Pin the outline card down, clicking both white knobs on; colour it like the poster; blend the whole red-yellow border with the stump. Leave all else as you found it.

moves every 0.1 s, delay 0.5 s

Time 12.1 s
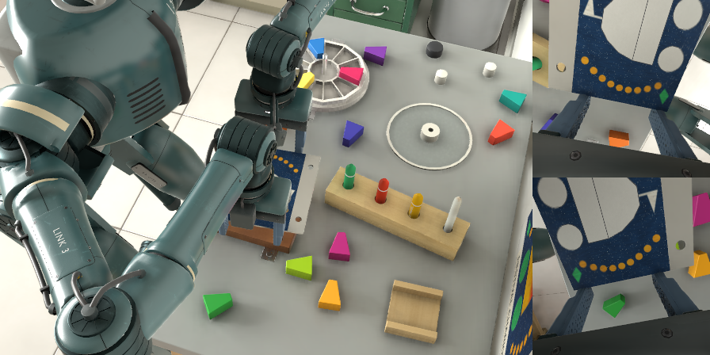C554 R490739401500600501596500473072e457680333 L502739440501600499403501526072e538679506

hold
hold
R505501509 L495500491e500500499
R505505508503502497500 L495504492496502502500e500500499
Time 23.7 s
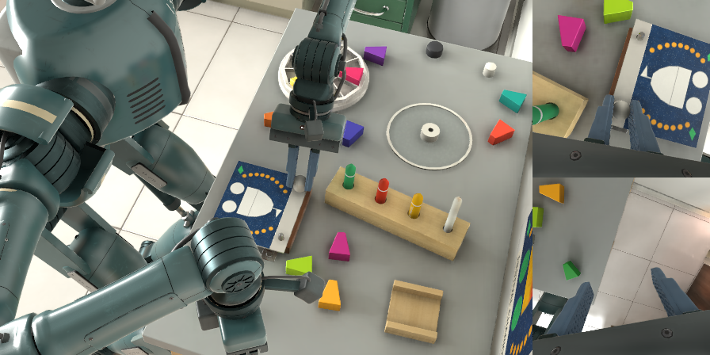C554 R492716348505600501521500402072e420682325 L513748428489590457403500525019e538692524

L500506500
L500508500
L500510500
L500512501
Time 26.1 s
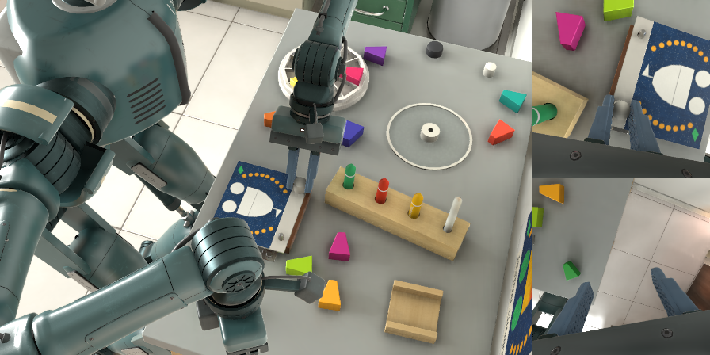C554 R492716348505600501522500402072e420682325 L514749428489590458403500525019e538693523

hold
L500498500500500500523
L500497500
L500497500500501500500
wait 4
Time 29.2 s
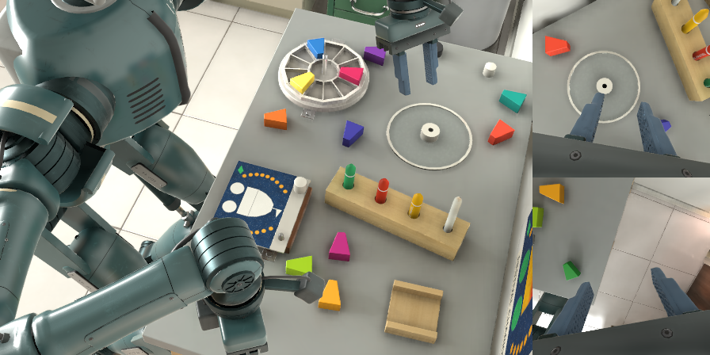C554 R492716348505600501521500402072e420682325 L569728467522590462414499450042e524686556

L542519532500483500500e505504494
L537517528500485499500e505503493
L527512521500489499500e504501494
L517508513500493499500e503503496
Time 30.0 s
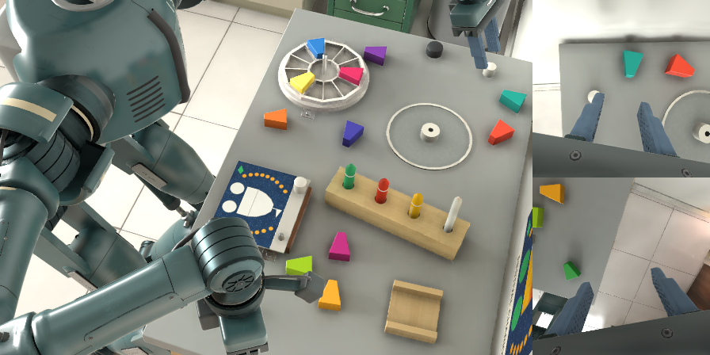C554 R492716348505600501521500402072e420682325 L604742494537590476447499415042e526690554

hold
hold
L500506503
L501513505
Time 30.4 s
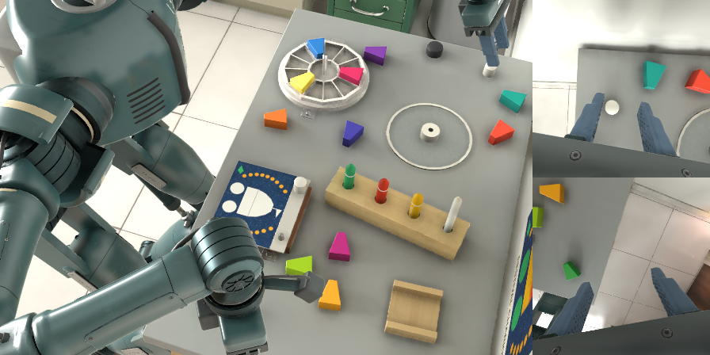C554 R492716348505600501522500402072e420682325 L607743496538590478451499413042e526691553

L501522506
L501526504
L500524502
L500518500
L500509500
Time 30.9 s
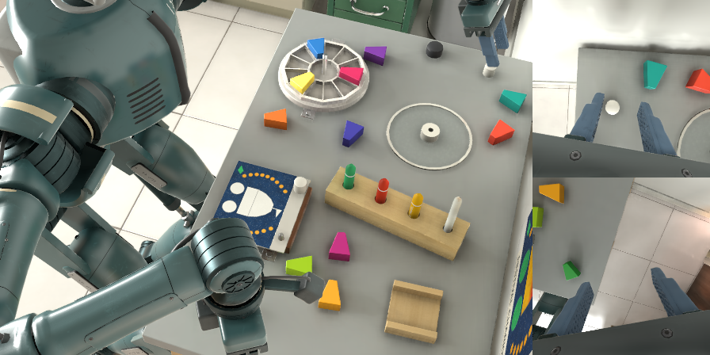C554 R492716348505600501521500402072e420682325 L608745497538590478451499413042e526692554

hold
hold
L500500500500500500466
hold
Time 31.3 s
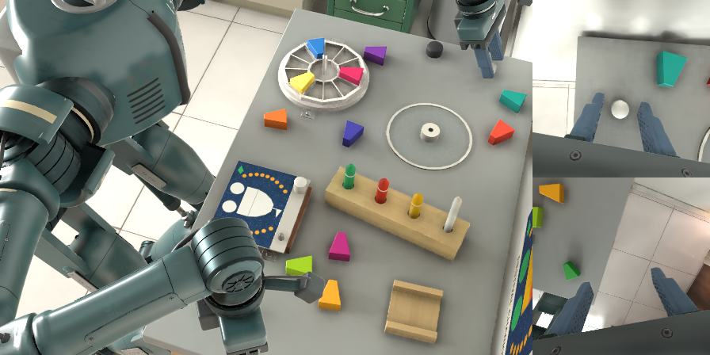C554 R492716348505600501521500402072e420682325 L608754498538590478451499413042e526695554

hold
hold
hold
hold
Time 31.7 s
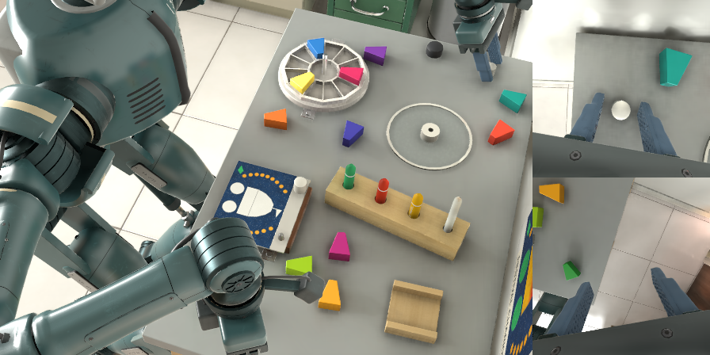C554 R492716348505600501521500402072e420682325 L608755498538590478451499413039e526695554

hold
hold
L500494500
L499487499
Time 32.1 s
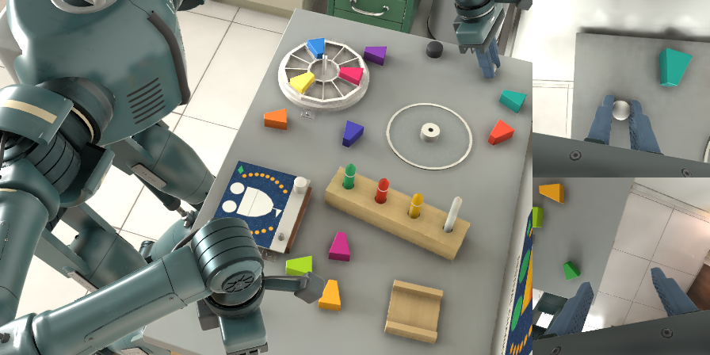C554 R492716348505600501521500402072e420682325 L608755498538590478451499413019e526695554

L493478493500503500500
L486472486500507500500
L476468477500512500500e497487504
L470466471500515500500e497487504
L466466468500517500500e498487502
L466467467500517501500
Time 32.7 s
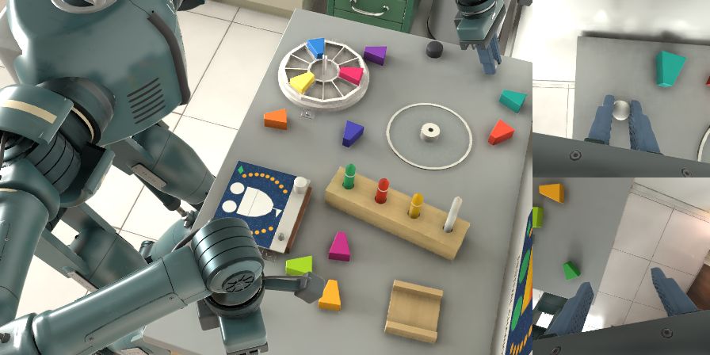C554 R492716348505600501521500402072e420682325 L607750497538590477449499414019e526694554

L465468467500517501500
L465468465500517500500
L463472464500518500500
L462478463500518501500
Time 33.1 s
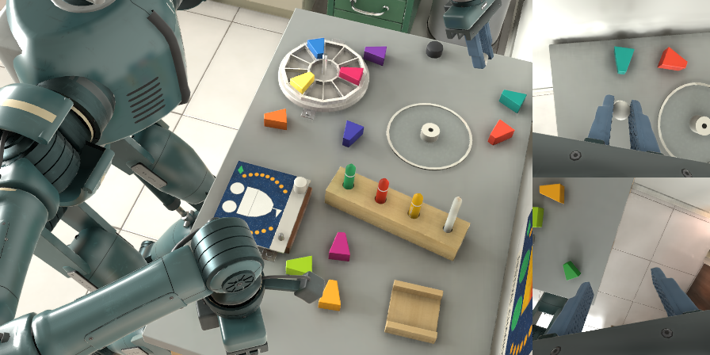C554 R492716348505600501521500402072e420682325 L595736486533590470433500426019e524689556

L460485462500518501500e507491488
L458491461500518500500e508492486
L457496460500517500500e509494484
L457499460499517500500e511497479
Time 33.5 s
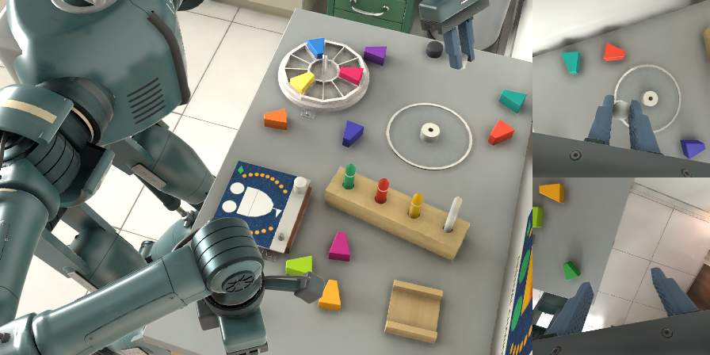C554 R492716348505600501521500402072e420682325 L580723472525590464417500444019e525685554

L458500460499517501500e511496478
L458500461500517501500
L458502461500517500500
L457506461500518500500
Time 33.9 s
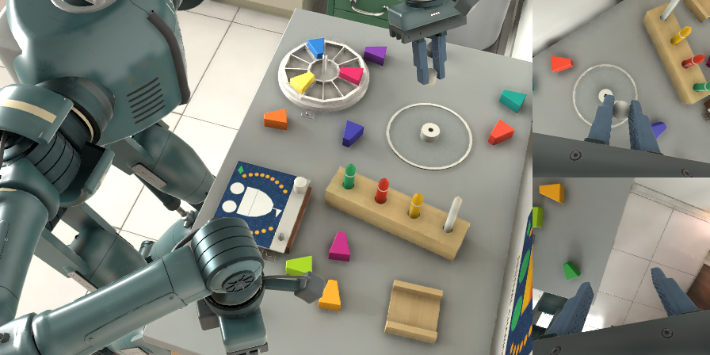C554 R492716348505600501521500402072e420682325 L563719456514590459406500467019e529682548

L458511462499518500500
L459515463500517501500e510502465
L461521464500517500500
L463525466500517500500
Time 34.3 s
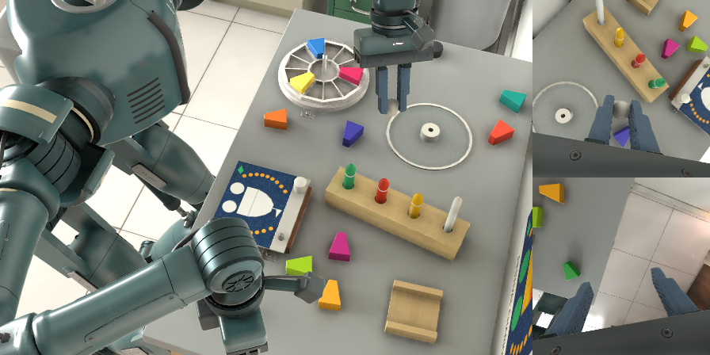C554 R492716348505600501521500402072e420682325 L545719439504590457400500491019e534680537

L462527467499517500500
L463527467499516500500
L465525469500515500500e501511461
L470522473500514500500
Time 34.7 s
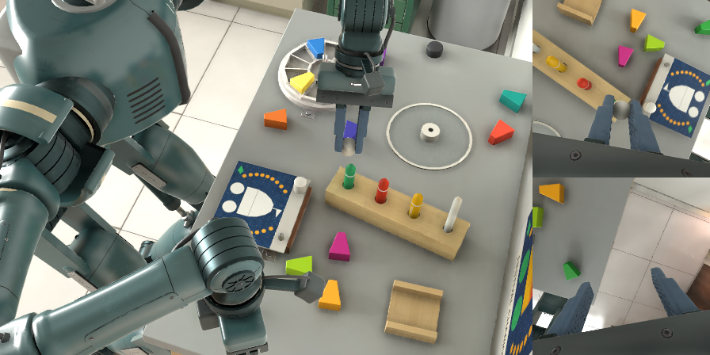C554 R492716348505600501521500402072e420682325 L527725424493590457401500517019e538682522

L478516480500511500500
L486511487499506500500
L494505494499502500500
L498502499500501500500
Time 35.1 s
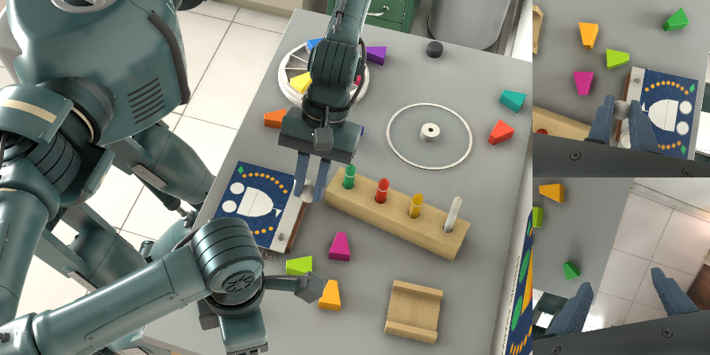C554 R492716348505600501521500402072e420682325 L512737410483590460408500539019e539688505

hold
L500499500
L500500500
L499504500
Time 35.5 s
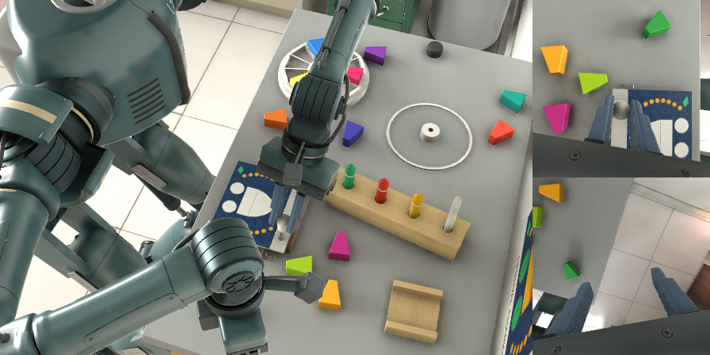C554 R492716348505600501522500402072e420682325 L505742404478590462413500549019e538691497

L499509501
L498511501
L499511501
L500510500
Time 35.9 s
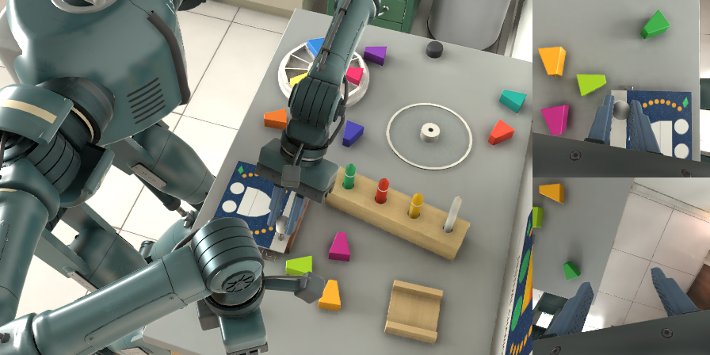C554 R492716348505600501521500402072e420682325 L505742404478590462413500549019e538691497

L500508500
hold
L500501500
hold
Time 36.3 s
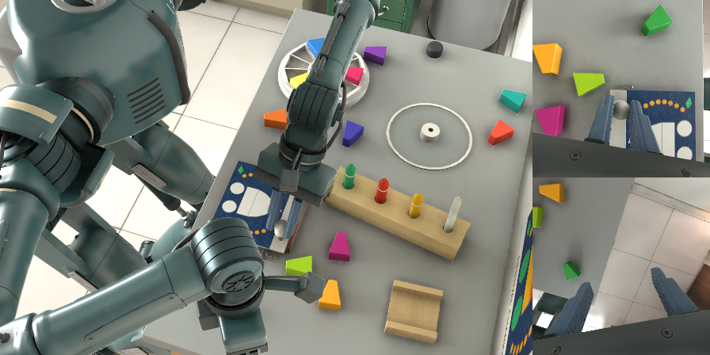C554 R492716348505600501521500402072e420682325 L504746404478590462413500549019e538693497

hold
L500501500
L500503500
L500505500
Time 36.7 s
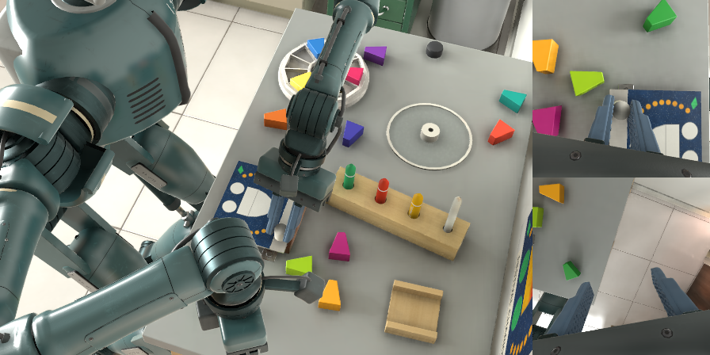C554 R492716348505600501521500402072e420682325 L505748404478590462413500549019e538694497

L500505500
L500505500
L500506500
L500508500
L500510500
L500512500
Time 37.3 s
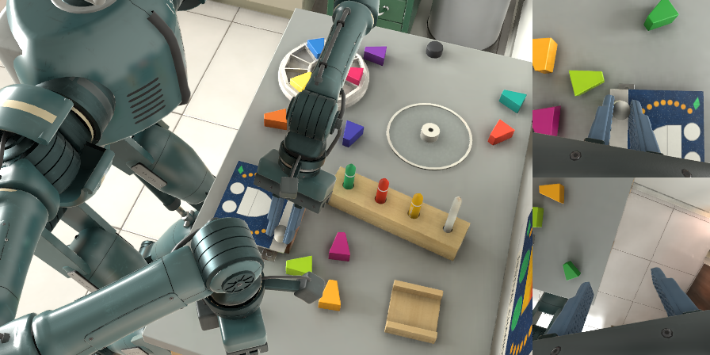C554 R492716348505600501521500402072e420682325 L505749404478590462413500549019e538695497

L500514501
L500516501
L500518501
L500520500
L501501499501500500500
L500500500
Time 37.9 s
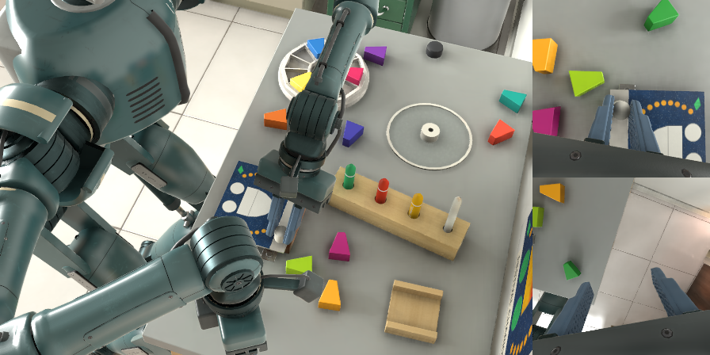C554 R492716348505600501522500402072e420682325 L505749404478589461413500549019e538695497

hold
hold
hold
hold
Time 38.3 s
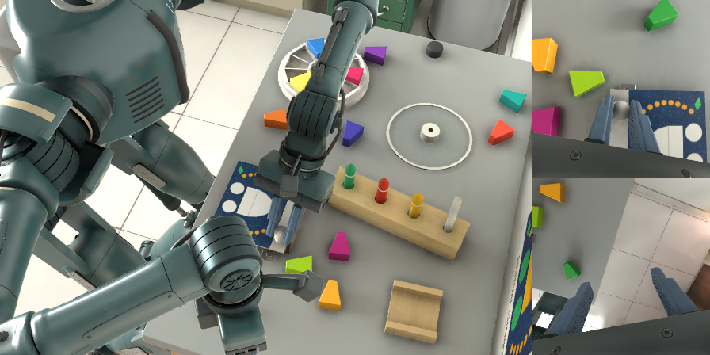C554 R491716348505600501522500402072e420682325 L505749404478589460413501549019e538696498

L500498500500500500500
L500497500
hold
hold
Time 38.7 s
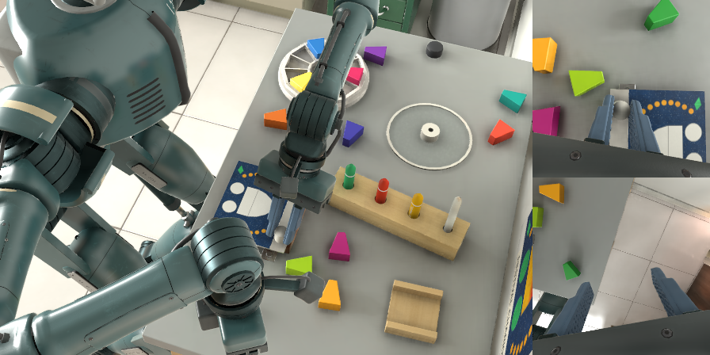C554 R492716348505600501521500402072e420682325 L505750404478590461413500549019e538696497

L500500500
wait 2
R500501500
L500499500500500500523
L500498500
L500497500501500500500
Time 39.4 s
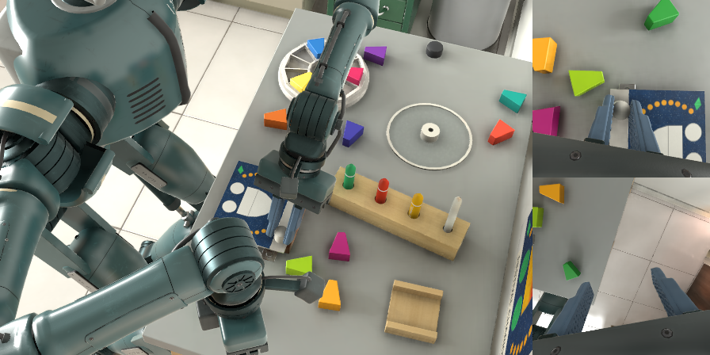C554 R492716348505600501522500402072e420682325 L505750404478590462413500549019e538696497

hold
hold
hold
hold
hold
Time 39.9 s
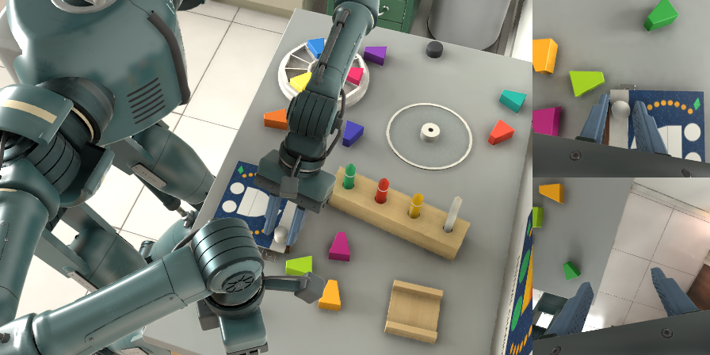C554 R492716348505600501521500402072e420682325 L505749404478590462413500549039e538695497

L500494501
L501487501500499500496
L506479501500496500500
L513476501500492500500
L521475502500487500500
L528477503500484500500
L533479504500482500500
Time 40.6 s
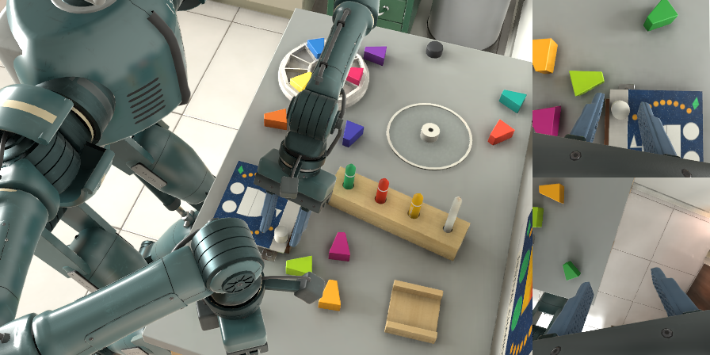C554 R492716348505600501521500402072e420682325 L505747405478590462413500549042e538694497

L534480504500481500500e500485513
L535484504500480499500e499484510
L535488504500481499500
L537492505500481500500
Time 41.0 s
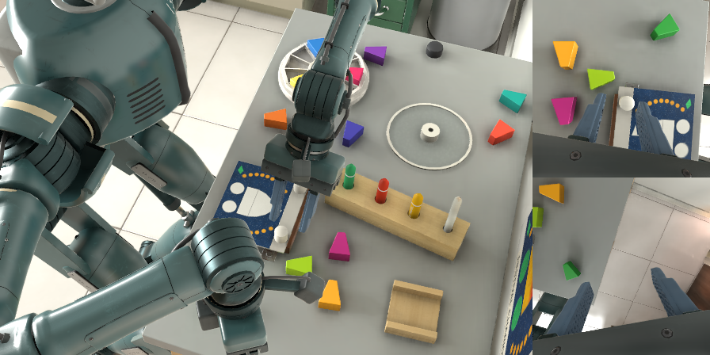C554 R492716348505600501521500402072e420682325 L511737405484590460407500537038e539688501

L537495506500481500500
L537499506500481500500
L538500506500481499500
L539500506500481499500
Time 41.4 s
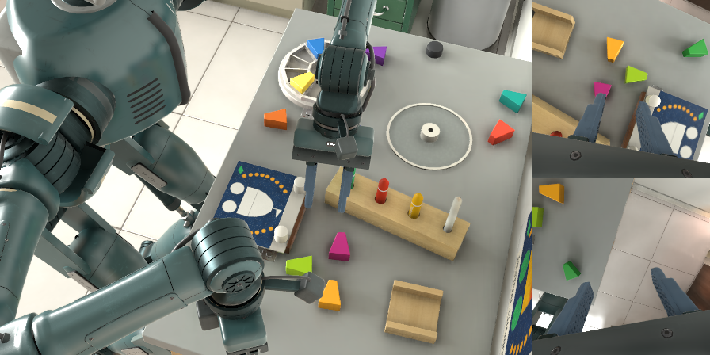C554 R492716348505600501521500402072e420682325 L525730407496590457401500510038e539683505

L538500506500481499500e499494502
L534500505500482500500
L528501504500484500500
L518504503500489500500
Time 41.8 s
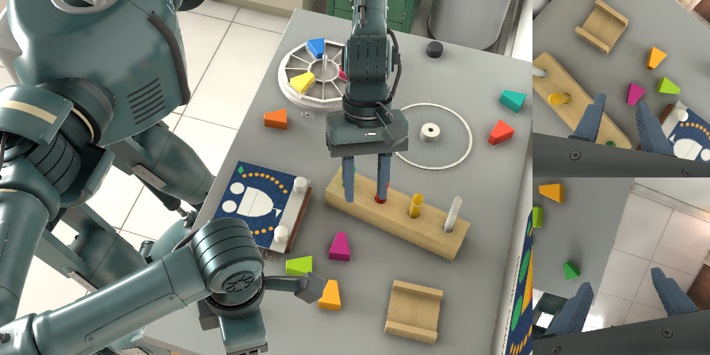C554 R492716348505600501521500402072e420682325 L541728409507590457402499483038e539682508

L509507502500493500500
L504505501
hold
hold
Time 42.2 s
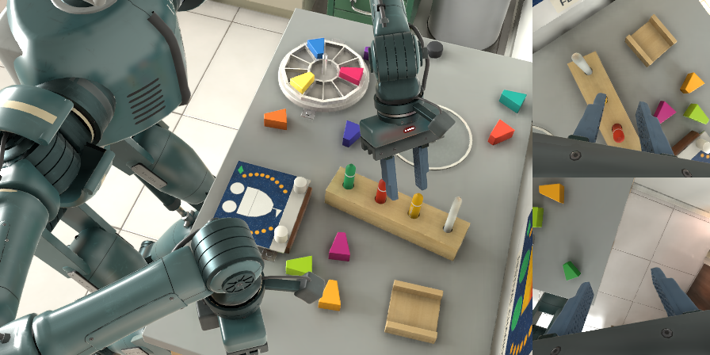C554 R492716348505600501521500402072e420682325 L556728411518590460410500457038e538681508

hold
L500504500
L500509500
L500517500
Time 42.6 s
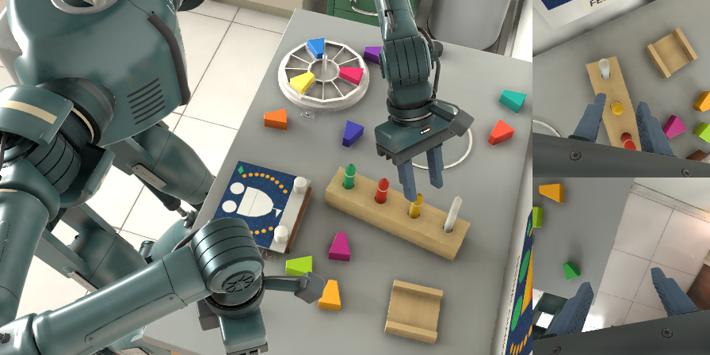C554 R492716348505600501521500402072e420682325 L560730412522590462414500449038e539681508

L500522500
L500525500
L500525500
L500519500
L500512500
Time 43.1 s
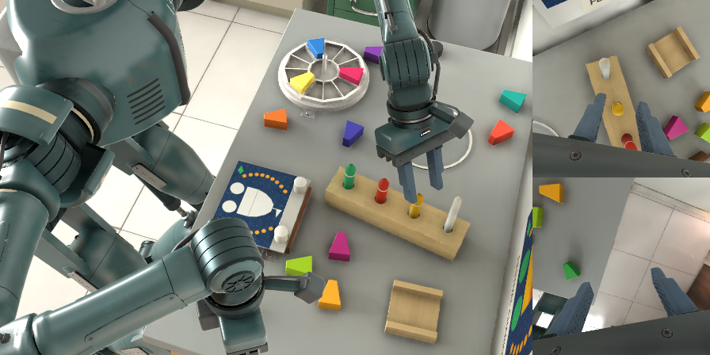C554 R492716348505600501521500402072e420682325 L560732412522590462414500450038e539683508

L499505500
hold
hold
L501500500500500500469
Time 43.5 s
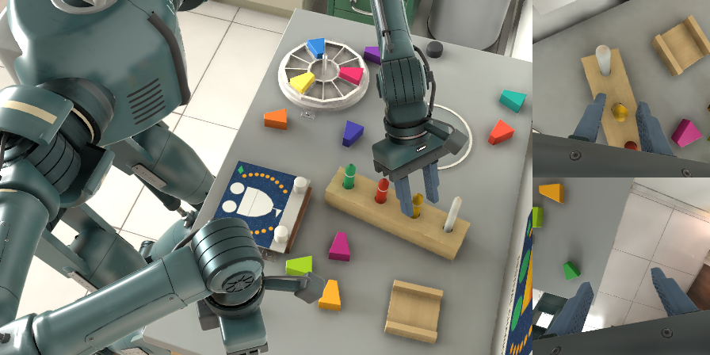C554 R492716348505600501521500402072e420682325 L560743412522590462414500449038e539688507

hold
hold
hold
hold
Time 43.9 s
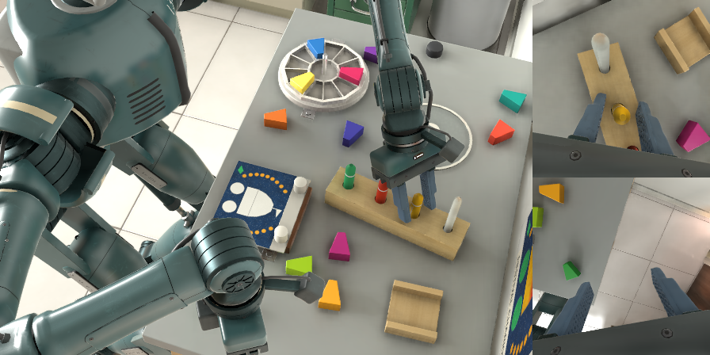C554 R492716348505600501521500402072e420682325 L560745412522590462414500450038e539689507

hold
hold
hold
L500495500e500494499
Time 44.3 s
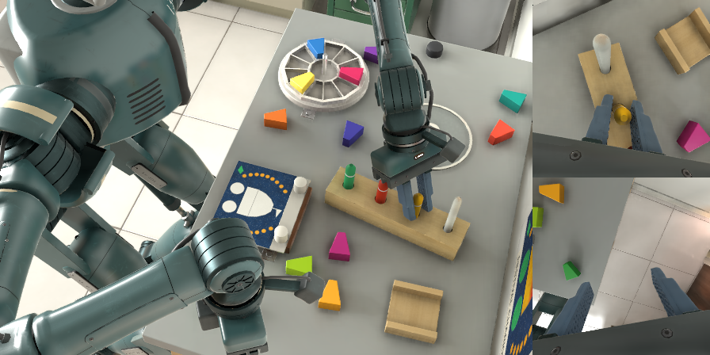C554 R492716348505600501521500402072e420682325 L560745412522590462414500450016e539689507

L500487500
L500475500
L500466500
L500457500500501500500
L498455500501502500500
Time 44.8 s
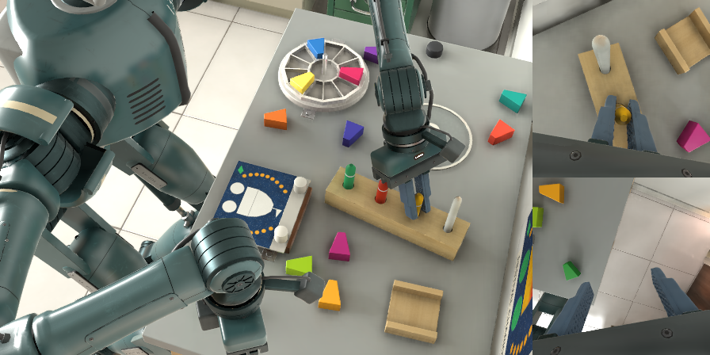C554 R492716348505600501521500402072e420682325 L560745412522590462414500450015e539688507

L491455501501504500500e495475500
L480459503501507501500
L464474507502509501500
L452490509502510501500
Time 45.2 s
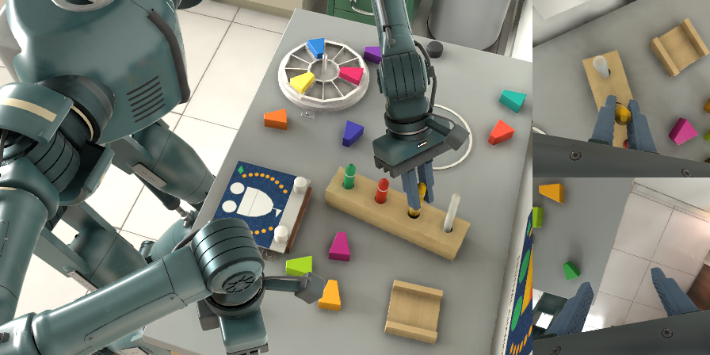C554 R492716348505600501522500402072e420681325 L560735412522590462414500450015e539684508

L447500510502510501500
L446501510502510501500e498494507
L446503510503510501500e498493503
L447507510503511501500e499495500
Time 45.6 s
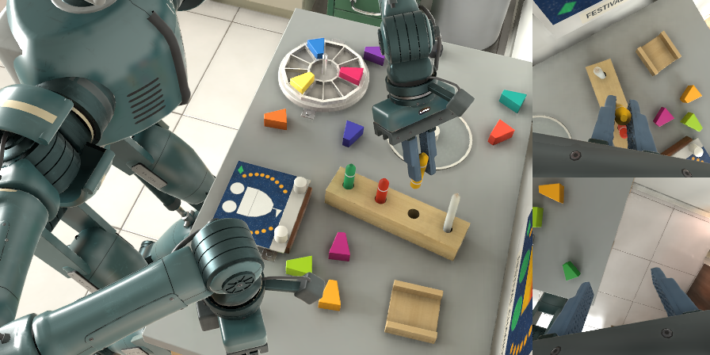C554 R492716348505600501521500402072e420682325 L554715413518591462410500456015e537674509

L449513510503511502500e500499497
L451520510502511501500
L453528509502510501500
L457532508502510501500
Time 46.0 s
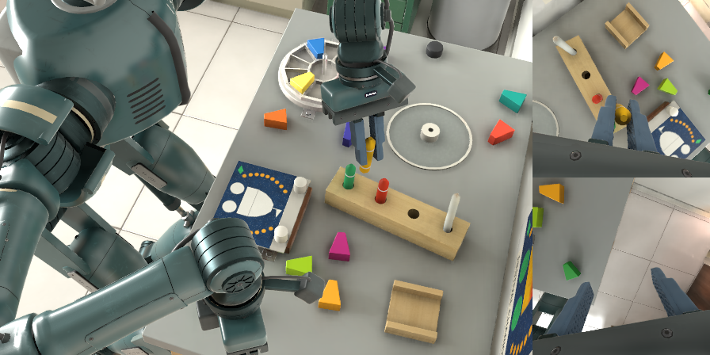C554 R492716348505600501521500402072e420682325 L532715417513592462405501470015e536671512

L462532507502509501500
L468528506502508501500
L477521505502506500500
L486513503501504500500
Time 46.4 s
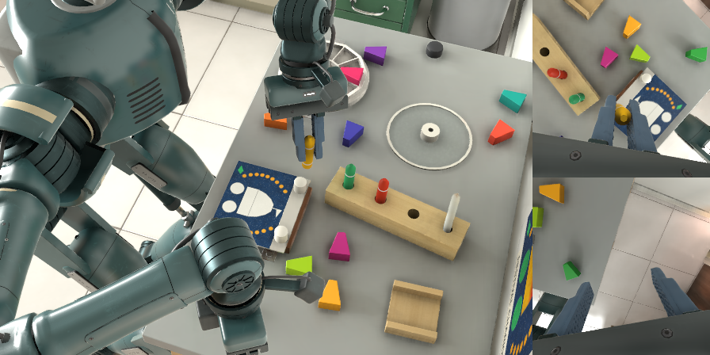C554 R492716348505600501522500402072e420682325 L511721422506593464401501485015e537672510

L494506501
L498502500
hold
hold
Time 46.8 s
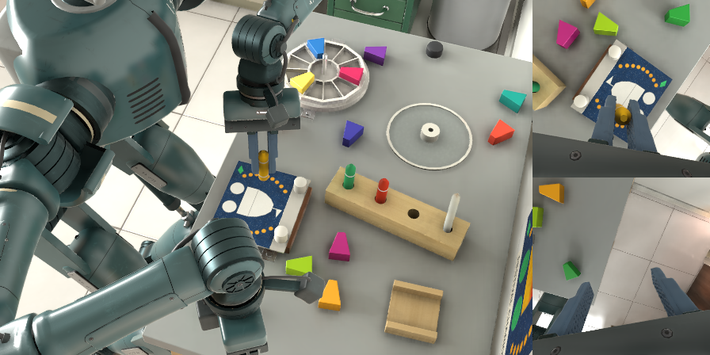C554 R492716348505600501521500402072e420682325 L496734425501594467400500497015e538677504

L500506500e499499498
L500512500501500500500
L500514500
L500512499
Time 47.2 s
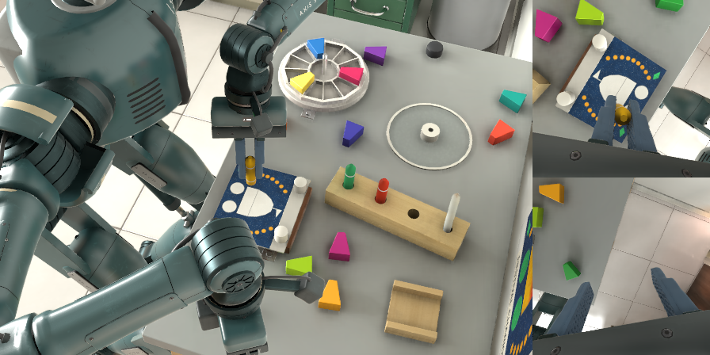C554 R492716348505600501521500402072e420682325 L493736425500594467400500500015e538678503

L498507493
L495503485
L494502482
L494502483
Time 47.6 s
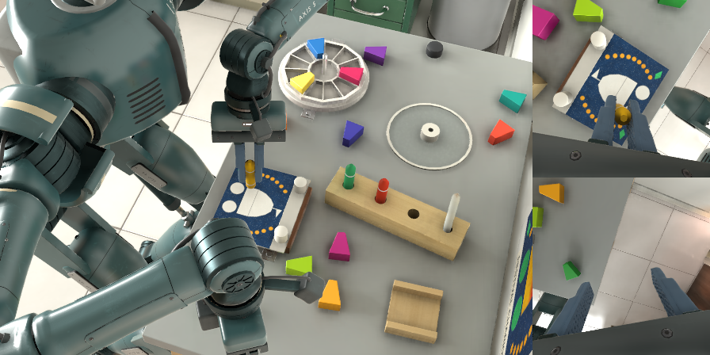C554 R492716348505600501521500402072e420682325 L493740425500595468400500500015e538679502

L495502483
L496502483
L500502489
L504502498
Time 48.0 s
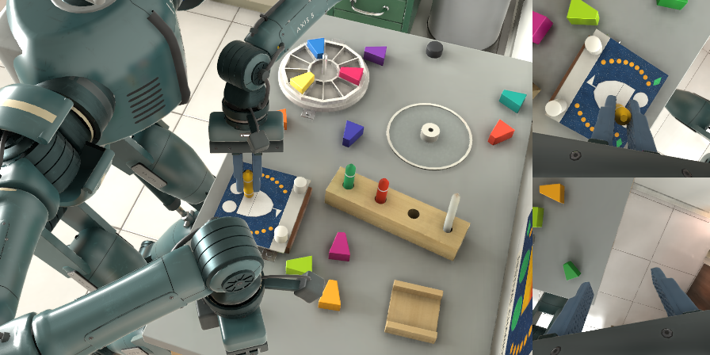C554 R492716348505600501521500402072e420682325 L492741420501595468400500500015e537679497

L506502508
L506502517
L506502520
L506502519
